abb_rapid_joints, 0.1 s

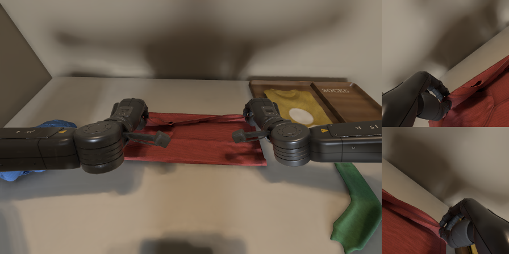R joints -58 130 51 126 9 -66 111, 584 -174 822, 52 0 -86, 86 0 52, 0, tips 16 42 123, 21 57 126, 4 56 125, -13 51 122, -27 53 109. L joints 103 48 -96 133 22 -85 91, 537 162 844, 44 0 -90, -90 0 -44, 0, tips 16 -43 123, 21 -58 126, 4 -56 125, -12 -51 122, -28 -53 110. Torso joints 140. Base. Head 0 36. Camera 198 27 1212, 65 -2 -76, 0 -100 2
T_ROB_R: MoveAbsJ [-57.7,130.5,51.5,125.6,9.3,-65.5,111.4], vmax, fine, tool0;
T_ROB_R: g_MoveTo 0.0;
T_ROB_R: Set_thumb [15.8,41.9,123.1];
T_ROB_R: Set_index [21.2,57.1,125.6];
T_ROB_R: Set_middle [3.6,55.9,124.9];
T_ROB_R: Set_ring [-12.7,51.4,121.9];
T_ROB_R: Set_little [-27.2,52.7,109.0];
T_ROB_L: MoveAbsJ [102.7,48.0,-95.9,133.1,21.6,-84.6,90.5], vmax, fine, tool0;
T_ROB_L: g_MoveTo 0.0;
T_ROB_L: Set_thumb [16.4,-43.2,122.5];
T_ROB_L: Set_index [21.5,-57.9,125.8];
T_ROB_L: Set_middle [4.4,-55.6,125.2];
T_ROB_L: Set_ring [-12.2,-50.9,121.9];
T_ROB_L: Set_little [-27.9,-52.5,109.5];
Set_torso [140.0];
Set_base [0.0,0.0,0.0];
Set_head [-0.1,35.6];

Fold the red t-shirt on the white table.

T_ROB_R: MoveAbsJ [-58.8,130.4,50.8,126.2,5.9,-66.9,113.3], vmax, fine, tool0;
T_ROB_R: Set_thumb [17.0,54.7,118.1];
T_ROB_R: Set_index [20.4,47.2,121.7];
T_ROB_R: Set_middle [4.3,52.3,123.0];
T_ROB_R: Set_ring [-12.6,51.6,121.9];
T_ROB_R: Set_little [-27.1,52.7,109.0];
T_ROB_L: MoveAbsJ [100.7,48.5,-96.9,134.6,17.5,-85.4,91.9], vmax, fine, tool0;
T_ROB_L: Set_thumb [17.0,-54.3,118.3];
T_ROB_L: Set_index [20.3,-47.7,122.2];
T_ROB_L: Set_middle [4.6,-51.9,123.6];
T_ROB_L: Set_ring [-12.2,-50.8,122.0];
T_ROB_L: Set_little [-27.8,-52.5,109.5];
Set_base [-0.2,-0.1,0.0];
